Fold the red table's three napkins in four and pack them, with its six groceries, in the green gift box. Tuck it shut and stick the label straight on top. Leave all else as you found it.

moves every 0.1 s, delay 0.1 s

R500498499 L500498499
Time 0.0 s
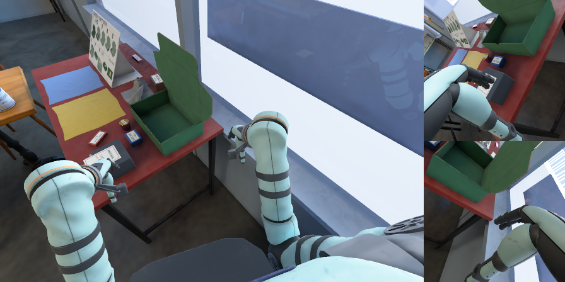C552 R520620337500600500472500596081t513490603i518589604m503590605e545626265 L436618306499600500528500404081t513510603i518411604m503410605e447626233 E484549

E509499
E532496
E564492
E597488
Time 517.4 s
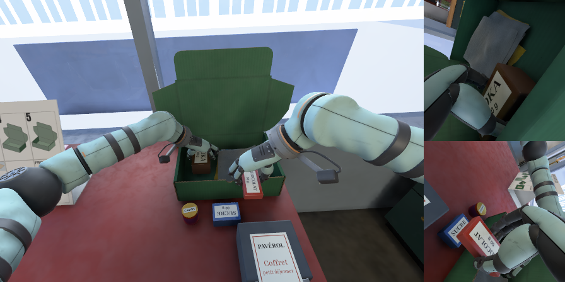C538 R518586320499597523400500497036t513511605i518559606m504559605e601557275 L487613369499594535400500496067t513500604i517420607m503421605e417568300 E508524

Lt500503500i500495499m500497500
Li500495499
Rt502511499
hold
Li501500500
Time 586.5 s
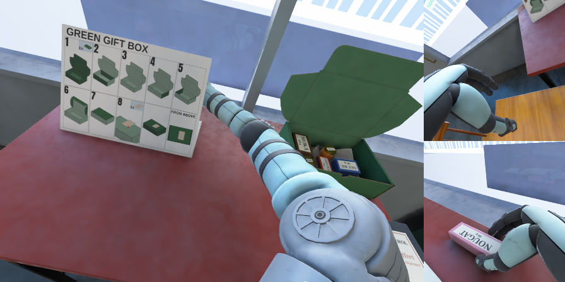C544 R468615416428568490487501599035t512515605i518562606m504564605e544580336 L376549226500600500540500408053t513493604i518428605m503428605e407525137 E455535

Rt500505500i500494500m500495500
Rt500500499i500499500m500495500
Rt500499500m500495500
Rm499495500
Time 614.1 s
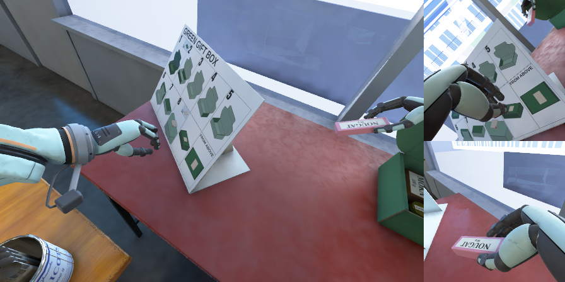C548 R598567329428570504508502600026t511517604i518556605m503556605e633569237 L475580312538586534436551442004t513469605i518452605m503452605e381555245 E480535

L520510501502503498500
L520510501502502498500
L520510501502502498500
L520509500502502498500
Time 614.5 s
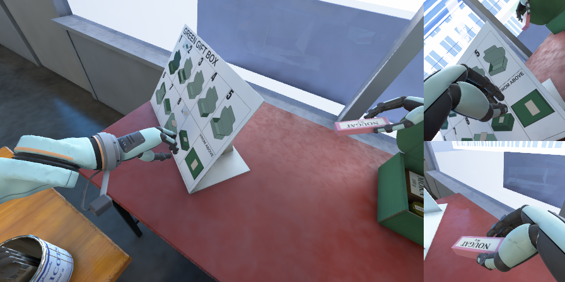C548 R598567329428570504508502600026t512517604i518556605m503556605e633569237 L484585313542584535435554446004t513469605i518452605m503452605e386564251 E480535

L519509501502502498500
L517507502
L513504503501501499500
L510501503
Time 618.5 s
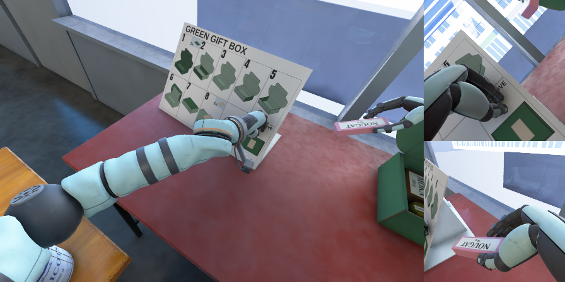C548 R598567329428570504508502600026t511517604i518556605m503556605e633569237 L539592341540582541442557442004t513469605i517452605m503452605e443578275 E480535

hold
hold
hold
L500499499
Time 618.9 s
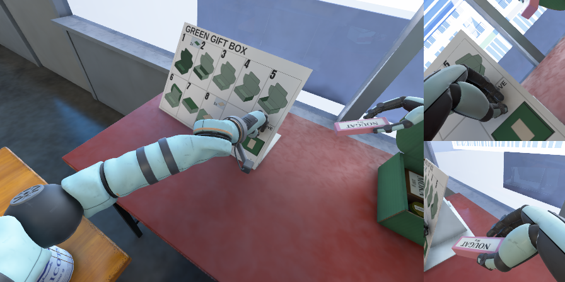C548 R598567329428570504508502600026t511517604i518556605m503556605e633569237 L539592341540582541442557442004t513469605i517452605m503452605e443578275 E480535

L502499500500499500500
L504498501
L507498503m500499501
L510499504500499500500i500500501
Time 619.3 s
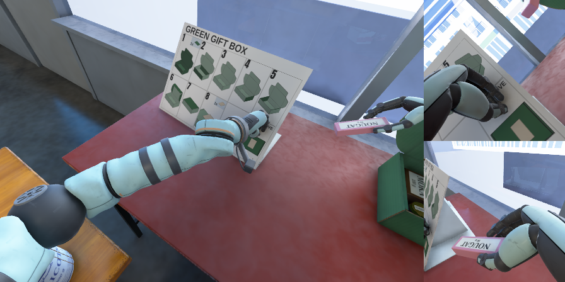C548 R598567329428570504508502600026t511517604i518556605m503556605e633569237 L540592342540582541443557441004t513469605i517452605m503453604e445578275 E480535

L510499504e514493502
L510499504500499500500e513490503
L510498504e513490503
L510498504500499499500e514491502
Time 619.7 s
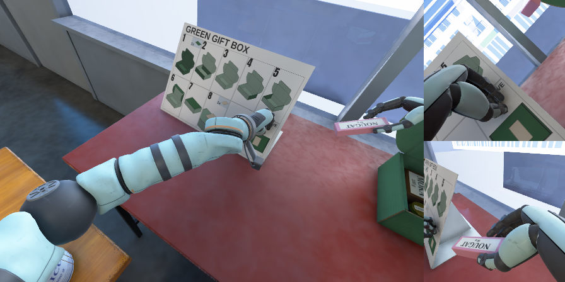C548 R598567329428570504508502600026t511517604i518556605m503556605e633569237 L544592344539582542444557440004t513469605i517452606m503453605e450575276 E480535

L510499504e515490501
L510499504501499500500e515490501
L508498503m500498501e513491501
L505498502500499500500e510492501
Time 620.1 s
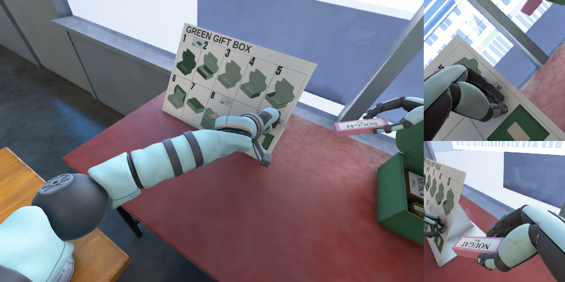C548 R598567329428570504508502600026t511517604i518556605m503556605e633569237 L549592347539582542445558440004t513469605i517452606m503453605e455571277 E480535

L502498500e506495501
L500498499
hold
hold
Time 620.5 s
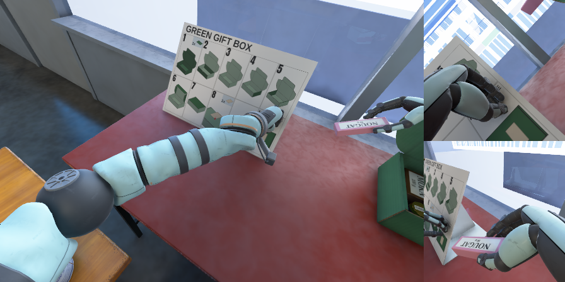C548 R598567329428570504508502600026t511517604i518556605m503556605e633569237 L551592348539582543445558439004t513469605i517452606m503452605e457569277 E480535

L498497497
L497496495499500501500e497493502
L495493493m500501500e494488504
L494489491499500502500e492487504
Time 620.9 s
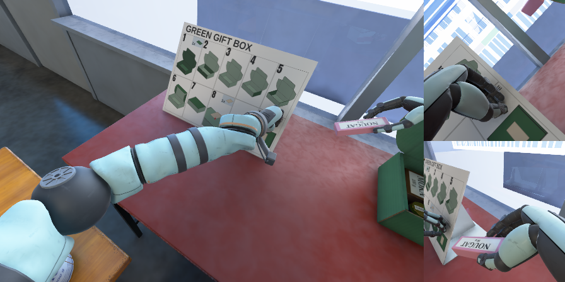C548 R597567329428570504508502600026t511517604i518556605m503556605e633569237 L550591347538582542445557439005t513469605i517452606m503451606e456568277 E480535

L494487490498500502500e492487504
L494486491498500502500
Rt502507500m501497499 L495483492498500502500
L495482492497500503500
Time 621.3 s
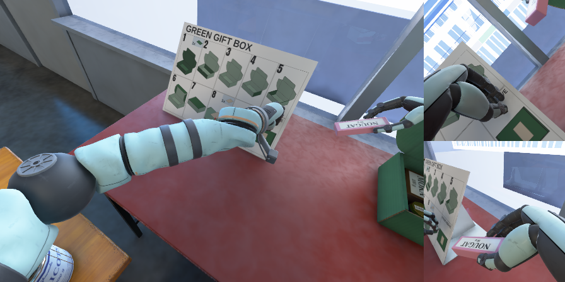C548 R598567329428570504508502600026t511517604i518556605m503556605e633569237 L547586343535584540443554437004t513469605i517452606m503452606e452563279 E480535

L496480492495499504500
L496477493494498505500
L497475493494498505500
L497472493494498505500
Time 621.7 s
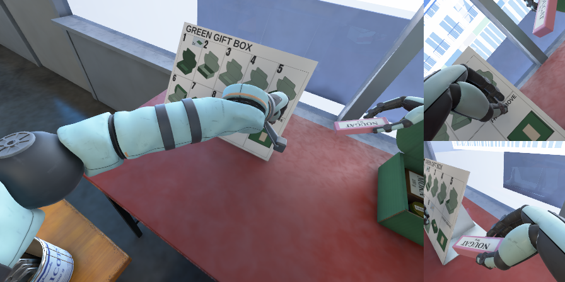C548 R598567329428570504508502600026t512517605i518556605m504556605e633569237 L546577341529589534442545432004t513469605i517452606m503452606e451554280 E480535

L496469494494498505500
L497467494494498505500
L497466494494497505500
L498465494494497505500
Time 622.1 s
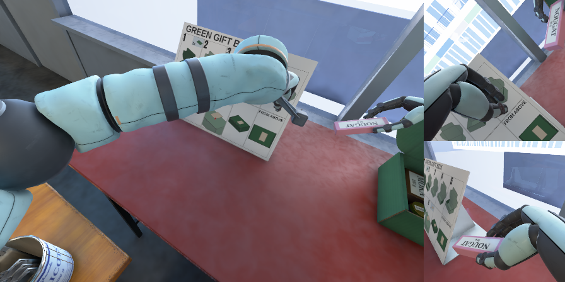C548 R598567329428570504508502600026t512517605i518556605m504556605e633569237 L544564338521594526441534427004t513469605i517452606m503452606e453542280 E480535

L498470496496498504500
L498479497498499503500
L498489498499500501500
hold
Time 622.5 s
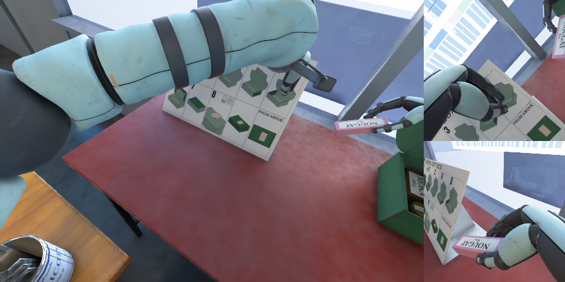C548 R597567329428570504508502600026t512517605i518556605m504556605e633569237 L544553337516596521441527423004t513469605i517452606m503452606e457533278 E480535

hold
hold
E501500
E515501
E540504
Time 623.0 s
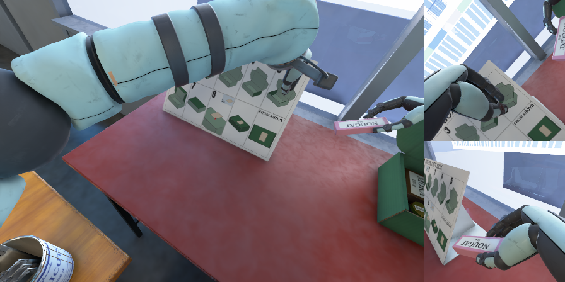C548 R598567328428570504508502600026t512517605i518556605m504556605e633569237 L544553337516596521441527424004t513469605i517452606m503452606e457532278 E480535

Rt500507498 E573507
E604510
E629513
E644514
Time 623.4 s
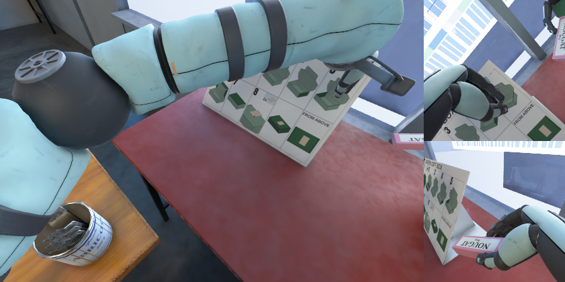C551 R620566301432570522532502595026t512517605i518556605m504556605e631568203 L570553323521596516424527441004t513469605i517452606m503452606e471532288 E495536

E649514
E642514
E625512
E598510
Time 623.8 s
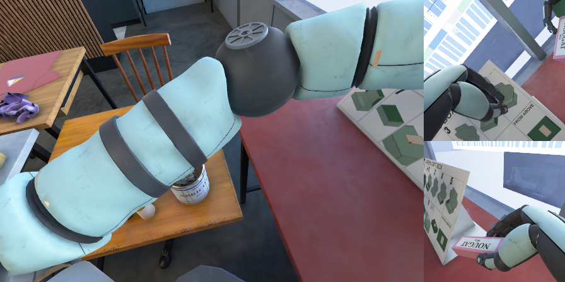C551 R640565218457570558581502558026t512517604i518556605m504556605e593567133 L612552265527596501404527496004t513469605i517452606m503452606e511531294 E531540

E564506
hold
hold
hold
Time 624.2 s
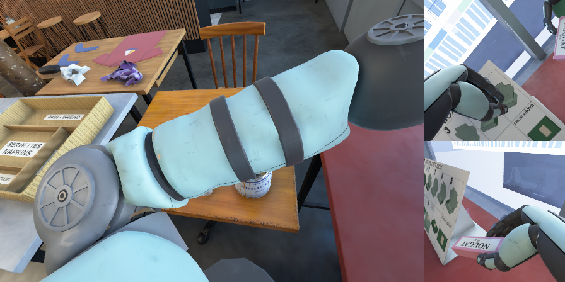C550 R629566172479570569596502527026t512517604i518556605m504556605e555568107 L618553225525596492408527528004t513469605i517452606m503452606e533532286 E551542

hold
hold
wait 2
B499499497
B497498488
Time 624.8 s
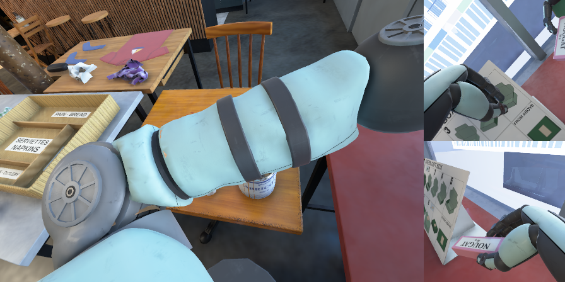C549 R628566170480570569597502526026t512517604i518556605m504556605e553568106 L618553224525596492408527530004t513469605i517452606m503452606e534532286 E552542

L498498499 B494496475
B491493463
R498498498501500500500 B489491453
B487490443
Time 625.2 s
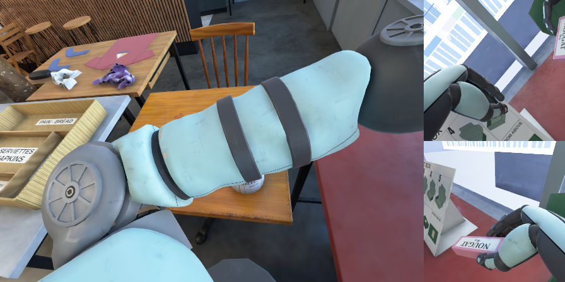C550 R628566170480570569597502526026t512517604i518556605m504556605e555568108 L618552223525596492408527530004t513469605i517452606m503452606e532531286 E552542

B484489435
B483488430
B482488427
B481487425
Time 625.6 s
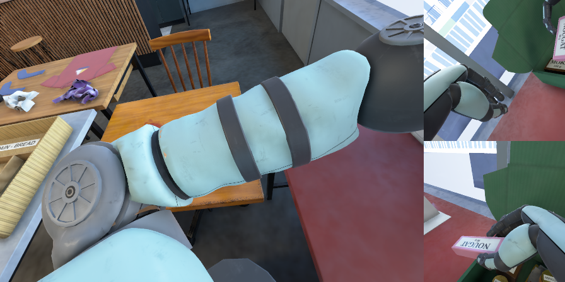C549 R628566170480569569597502526026t512517604i518556605m504556605e556568110 L618553223525596492408527530004t513469605i517452606m503452606e532531288 E552542

B481487425
B483488428
B484489432
B485489439
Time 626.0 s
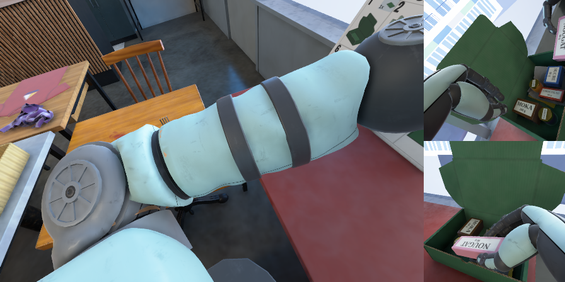C549 R628566170480569570597502526026t512517604i518556605m504556605e556568110 L618553224525596492408526530004t513469605i517452606m503452606e532532289 E552542

B487491448
B490493458
B493494469
B496496481
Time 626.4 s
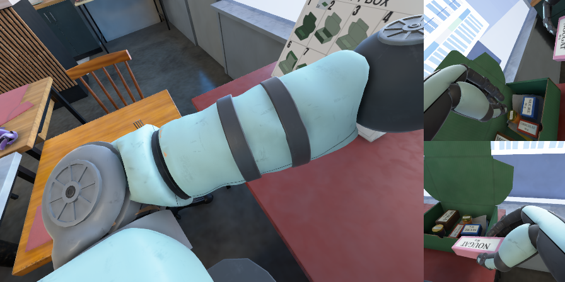C549 R628566170480569570597502526026t512517604i518556605m504556605e555568109 L618553224525596492408527530004t513469605i517452606m503452606e533532288 E552542

B498498492
B500491494
L498498501500500500500 B501478487
B500465478
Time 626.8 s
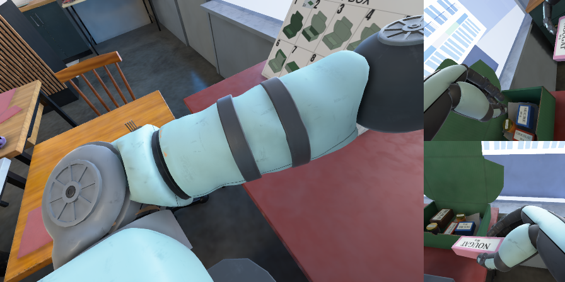C550 R628565170480570569596502526026t512517604i518556605m504556605e555568106 L619552224526596491408527529004t513469605i517452606m503452606e534532285 E552542

Rt502508499i500495499 B500454470
Rt502507499i500496499m499497499 B500447465
B500445464
B499446465
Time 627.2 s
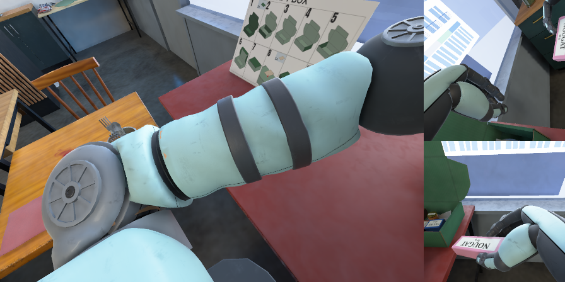C549 R628566170480569570597502526026t513517604i518556605m503556605e552568110 L618553223525597492408526530004t513469605i517452606m503452606e530532288 E552542

B500451468
L495497502 B500461475
B500474483
B500488492
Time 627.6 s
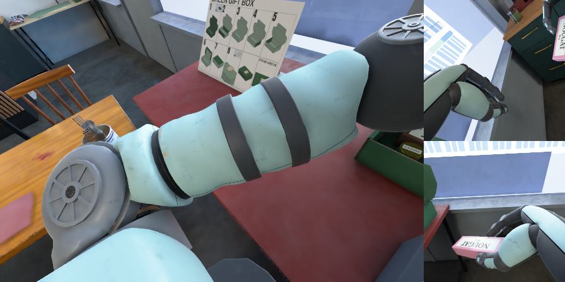C549 R627567171480569570597502526026t513517604i518556605m503556605e551568109 L617553224525597492408526530004t513469605i517452606m503452606e531532289 E552542

hold
hold
Rt500507499
hold
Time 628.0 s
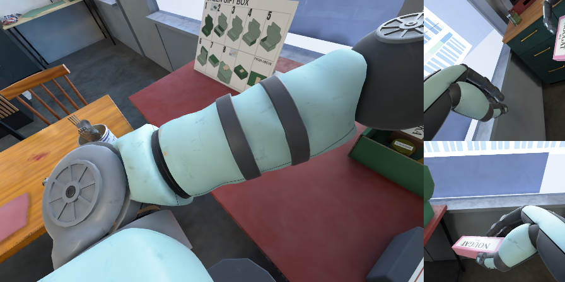C550 R628565170480570569597502526026t513517604i518556605m503556605e554568105 L618552224525596492408527530004t513469605i517452606m503452606e534531286 E552542

hold
hold
hold
hold
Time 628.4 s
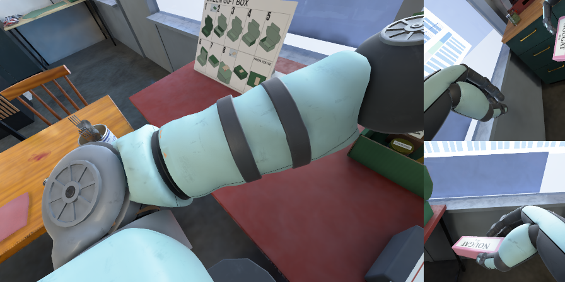C549 R628566170480569570597502526026t512517604i518556605m503556605e553568107 L618553224525597492408526530004t513469605i517452606m503452606e533532286 E552542

hold
E499500
E487495
E460486
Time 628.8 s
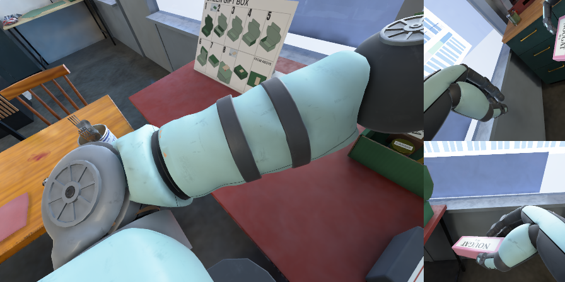C549 R628566171480569569596502526026t512517604i518556605m503556605e554568106 L618553224525596492408526529004t513469605i517452606m503452606e533532286 E552542

E426474
E395463
E376455
E372453
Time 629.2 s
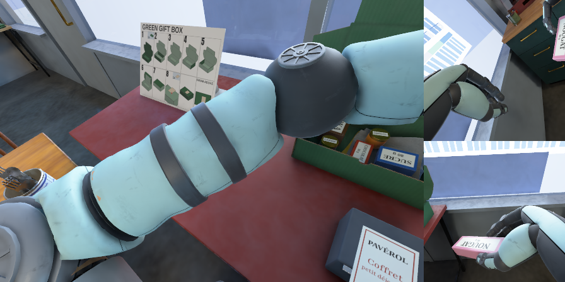C547 R640567214459569559583502556026t512517604i518556605m503556605e590569129 L613554261526596501404526498004t513469605i517452606m503452606e513533292 E533535

Rt499507499m501497499 E383458
E409467
E444480
hold
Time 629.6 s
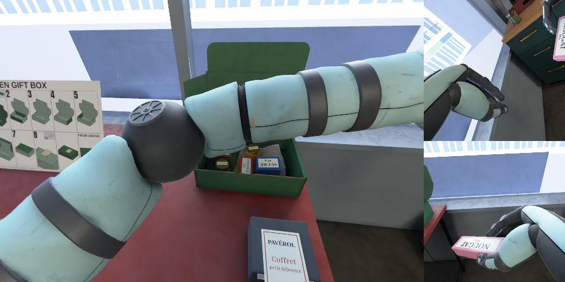C539 R631570277436569534548502588026t511517604i518556605m503556605e625572179 L585557307523596513415526455004t513469605i517452606m503452606e482536289 E505525

hold
hold
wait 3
Rt502507499
Re500511508
